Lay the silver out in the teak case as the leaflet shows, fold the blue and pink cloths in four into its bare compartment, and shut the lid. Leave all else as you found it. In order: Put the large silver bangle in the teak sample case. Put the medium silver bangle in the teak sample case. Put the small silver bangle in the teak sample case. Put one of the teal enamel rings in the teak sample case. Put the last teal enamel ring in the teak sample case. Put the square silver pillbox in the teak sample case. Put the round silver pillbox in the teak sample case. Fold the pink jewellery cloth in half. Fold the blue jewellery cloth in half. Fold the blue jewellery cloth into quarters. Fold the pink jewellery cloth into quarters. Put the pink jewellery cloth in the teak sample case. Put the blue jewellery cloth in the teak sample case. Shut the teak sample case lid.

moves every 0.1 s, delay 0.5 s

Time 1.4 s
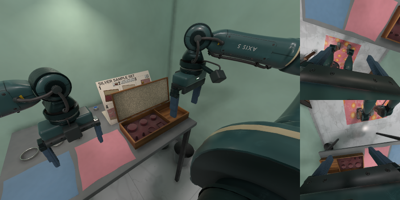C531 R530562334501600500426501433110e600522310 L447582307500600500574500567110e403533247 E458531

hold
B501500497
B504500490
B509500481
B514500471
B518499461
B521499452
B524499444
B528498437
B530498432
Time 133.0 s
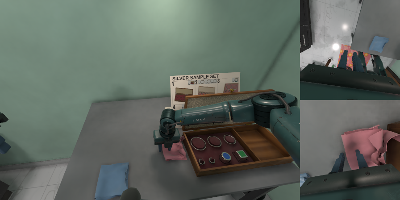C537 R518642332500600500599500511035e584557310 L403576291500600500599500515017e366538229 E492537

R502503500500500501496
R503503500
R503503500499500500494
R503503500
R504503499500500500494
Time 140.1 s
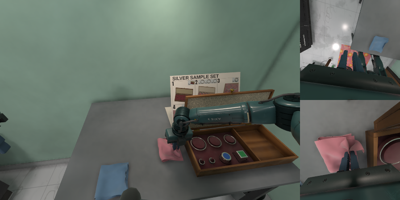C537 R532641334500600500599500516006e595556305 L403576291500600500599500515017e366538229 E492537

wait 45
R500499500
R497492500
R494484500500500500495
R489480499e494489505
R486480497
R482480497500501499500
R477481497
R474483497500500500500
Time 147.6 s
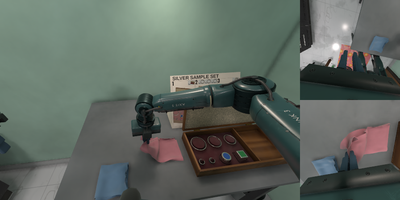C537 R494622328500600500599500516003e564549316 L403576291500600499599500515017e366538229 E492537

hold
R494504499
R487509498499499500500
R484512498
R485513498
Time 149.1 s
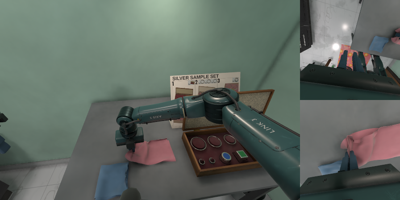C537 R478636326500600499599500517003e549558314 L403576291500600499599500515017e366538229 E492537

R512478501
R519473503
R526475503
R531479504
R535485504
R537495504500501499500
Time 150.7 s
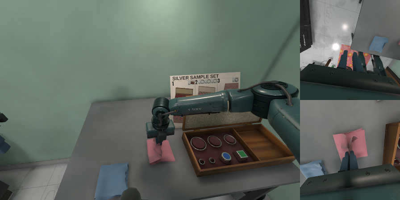C537 R513629331500600500599500516003e583552311 L403576291500600500599500515017e366538229 E492537

hold
R500500500500500500500
hold
hold
R499501500500500500515
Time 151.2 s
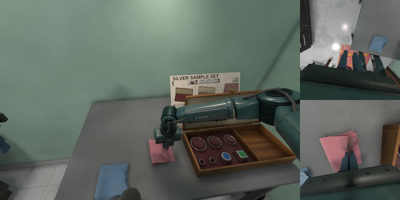C537 R520639331501600500599499516003e585556310 L403576291500600500599500515017e366538229 E492537

R499500500
R500496500499500501500
R502492500
R507493501
R512496502
R515500502
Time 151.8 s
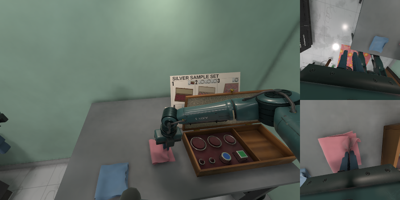C537 R519640331500600500599500517013e585556310 L403576291500600499599500515017e366538229 E492537

R516505502
R515508502
R512507502
R507505501
hold
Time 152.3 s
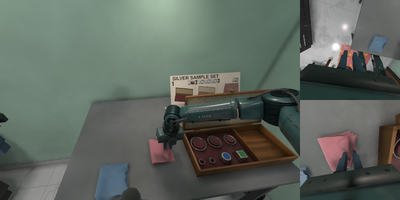C537 R523637332499600499599501517018e590554308 L403576291500600499599500515017e366538229 E492537

hold
hold
hold
R500486500
R497474500
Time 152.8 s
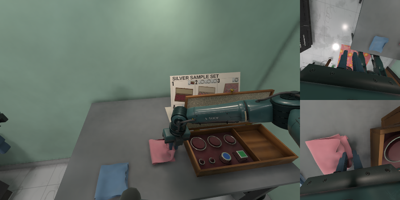C537 R529640333499600499599501517018e593555306 L403576291500600500599500515017e366538229 E492537

R484472498500501500500
R468478495500502499517
R454486493e466496516
R450494492500501500500e459500516
R455501493500501500500e463503512
R465505494500501500500e469505508
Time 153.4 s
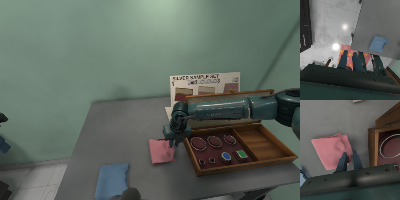C537 R526632333499600500599501516018e593552307 L403576291500600500599500515017e366538229 E492537

R480504497
R494501499
R500500500
hold
hold
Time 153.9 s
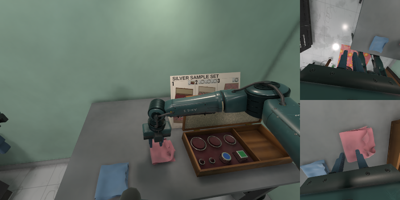C537 R503629329500600499599500514035e573552314 L403576291500600499599500515017e366538229 E492537

R502511499
R503522497
R503526497
R502523498501500501500
R501520499
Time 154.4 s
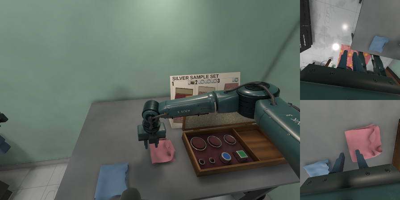C537 R502629328500600500599500514035e572552314 L403576291500600500599500515017e366538229 E492537

R501517500
R500510500
R501506500
hold
hold
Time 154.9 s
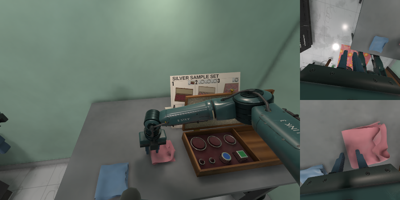C537 R503641327499600500599501514035e572559313 L403576291500600500599500515017e366538229 E492537

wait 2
R502504500499500500496
R503503500499500500491
R503502500500500501500
R502502500500500501496
hold
R503503500500500501492
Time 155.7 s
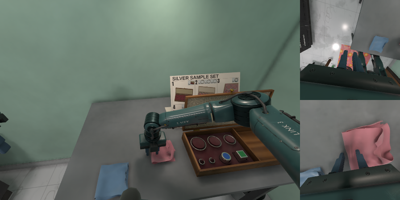C537 R503642328500600500599500513035e571559314 L403576291500600500599500515017e366538229 E492537

R504502500
R504502500500500500495
R504503500
R504503500499500499494
R505503500499500499494
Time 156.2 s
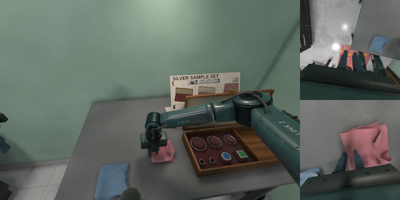C537 R504642328500600500599500513019e573559313 L403576291500600500599500515017e366538229 E492537

R505503500
R505503500500500500500
R504502500
R504497500
R503491500
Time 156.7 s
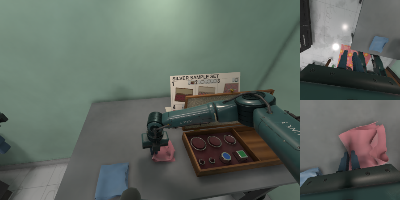C537 R505642328500600500599500513005e574559313 L403576291500600500599500515017e366538229 E492537

R501484500
R500481500
R499487500
hold
hold
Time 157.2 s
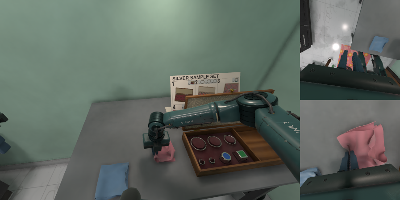C537 R507641328499600500599501513005e576558312 L403576291500600499599500515017e366538229 E492537

R500500500
hold
hold
R505488501
R510475501e512482499
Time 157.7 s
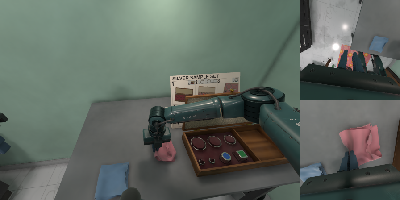C537 R507635328499600500599500513005e576555313 L403576291500600500599500515017e366538229 E492537

R513465502
R515463502
R518461501
R521462499
R525465496
R529467493
R532469490
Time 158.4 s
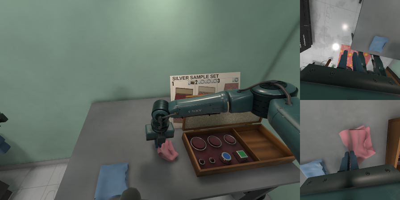C537 R511624329499600501599501514005e583547312 L403576291500600499599500515017e366538229 E492537

R533471488499500500500
R531475489
R525479491
R514488495
R505497498
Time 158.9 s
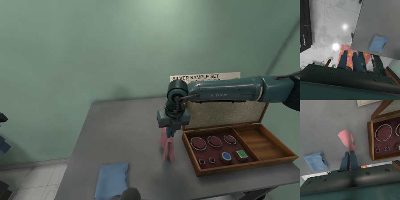C537 R525604326499600501599501514005e598538304 L403576291500600499599500515017e366538229 E492537

hold
hold
hold
hold
hold
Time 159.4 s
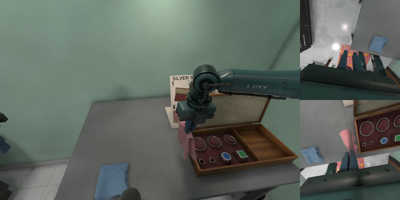C537 R537594322499600500599501514005e608535296 L403576291500600500599500515017e366538229 E492537

hold
hold
hold
hold
hold
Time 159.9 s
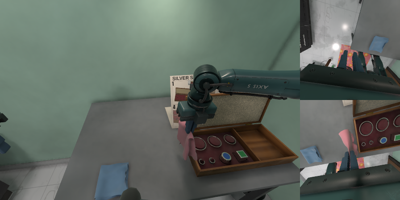C537 R537594322499600500599501514005e608535296 L403576291500600499599500515017e366538229 E492537

hold
hold
hold
hold
hold
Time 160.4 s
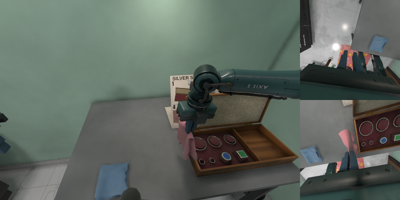C537 R537594322499600500599501514005e608535296 L403576291500600499599500515017e366538229 E492537

hold
hold
hold
hold
hold
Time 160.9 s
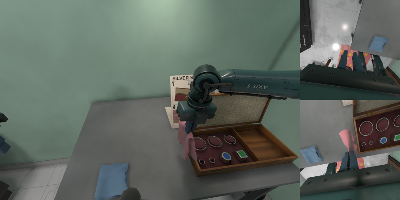C537 R537594322499600500599501514005e608535296 L403576291500600499599500515017e366538229 E492537

R503500500
R516499503
R532499505
R545500507e528502470
R552501508500499500500
R554500508
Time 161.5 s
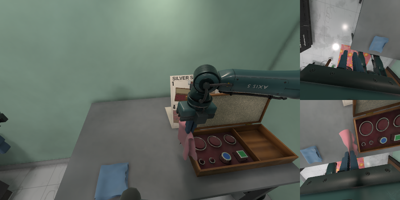C537 R537594322499600500599501514005e608535296 L403576291500600499599500515017e366538229 E492537

R554500508500500499500
R554500508
R553500508
R553501508
R553503508500499499500
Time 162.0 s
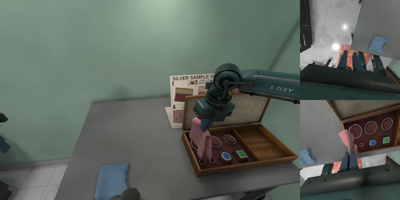C537 R555594325499600500599501514005e619537284 L403576291500600500599500515017e366538229 E492537

R550505508
R546507507
R542510506
R541513506
R541516506
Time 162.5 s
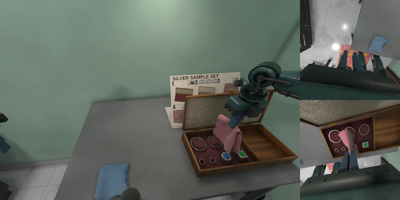C537 R588594329499600500599501514005e629541266 L403576291500600500599500515017e366538229 E492537

R539518506
R534520505501500499500
R527522504
R521524503
R517527502
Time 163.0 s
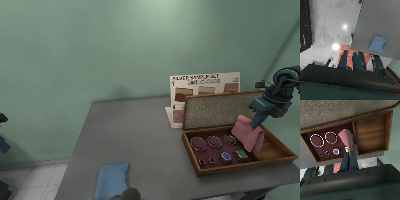C537 R612600333499600499599501515004e631543260 L403576291500600500599500515017e366538229 E492537

R516528502
R516527502e498501508
R516526502e498501510
R516526502500500499500e497502511
R516525502
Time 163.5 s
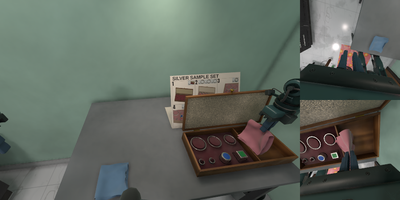C537 R626610335500600500599500515005e631544261 L403576291500600500599500515017e366538229 E492537

R516524503
R516521502
R514518501
R513516501
R512514502500500500508
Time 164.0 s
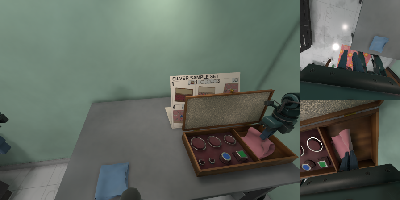C537 R636626336500600500599500515004e629546267 L403576291500600499599500515017e366538229 E492537

R507508502
hold
hold
hold
R502500500
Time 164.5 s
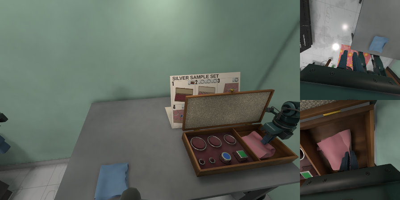C537 R643637337500600500599500515005e626549273 L403576291500600500599500515017e366538229 E492537

R503500500
R505500501
R507500501
R508500501
R509500501500500499500
R508500501
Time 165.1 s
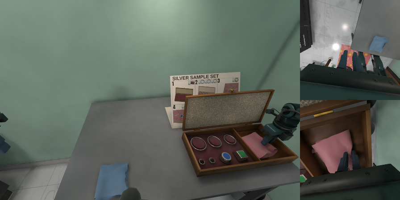C537 R645638338500600500599500515013e626550274 L403576291500600499599500515017e366538229 E492537

R506500501
hold
R501500500
hold
hold
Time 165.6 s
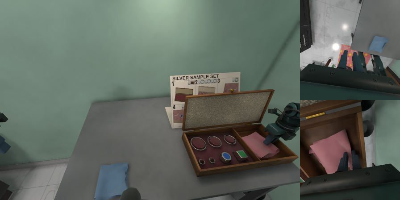C537 R648638338500600500599500515013e625551275 L403576291500600499599500515017e366538229 E492537

hold
R500487500
R497476500
R483475497
R466481493500500501500
R454487491
R448490489500500501523
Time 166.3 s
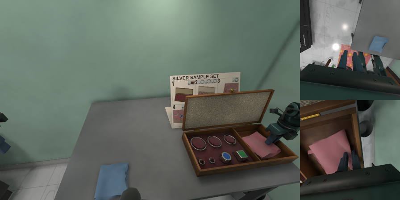C537 R650636338500600500599500515013e625550275 L403576291500600499599500515017e366538228 E492537

R446493488
R445494489
R445496489
R445496488
R446497488
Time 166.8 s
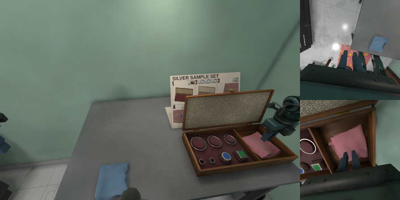C537 R632626335500600500599500515014e630546264 L403576291500600499599500515017e366538229 E492537

R446498488e497498511
R445498488e496497515
R446498489500500501500e493498519
R446499488e490500523
R446499488499500501500e488500526
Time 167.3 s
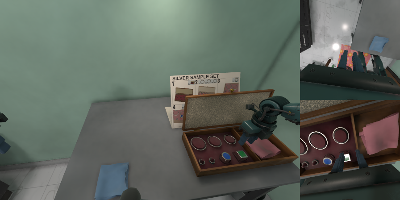C537 R603624329501600500599499515036e630545263 L403576291500600499599500515017e366538229 E492537

R446499488e484502530
R447500489e482500532
R446500488
R446500488
R447500488
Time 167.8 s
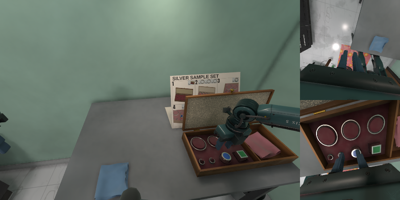C537 R574623322501600500599499515036e626545274 L403576291500600500599500515017e366538229 E492537

R447501489
R447501489e459502535
R446501489
R447501489
R447502489
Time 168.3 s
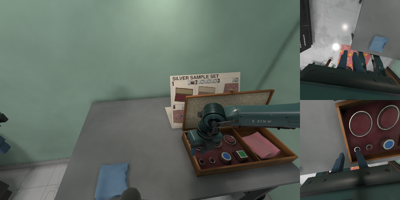C537 R544623316501600500599499515036e612546293 L403576291500600499599500515017e366538229 E492537

R447502489
R446502489e448507517
R446502489e445505513
R447503489
R447503489
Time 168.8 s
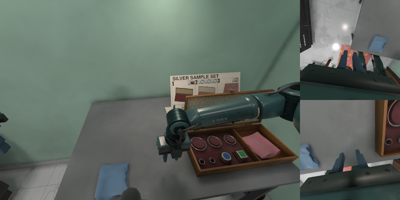C537 R515624310500600500599500515036e588549310 L403576291500600499599500515017e366538229 E492537

R446503489501500500500
R446503489
R446503490
R446504490
R449505490
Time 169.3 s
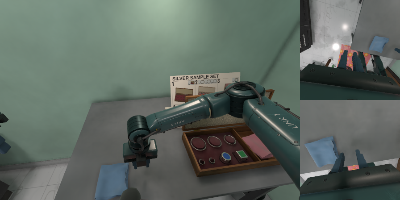C537 R486625304500600499599500515036e558554316 L403576291500600499599500515017e366538229 E492537

R456504492
R466503494501500501500
R481502497
hold
hold
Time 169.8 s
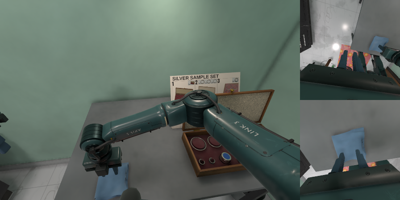C537 R457627298501600499599499515036e529558310 L403576291500600499599500515017e366538229 E492537

hold
R500500500
hold
hold
R503512500
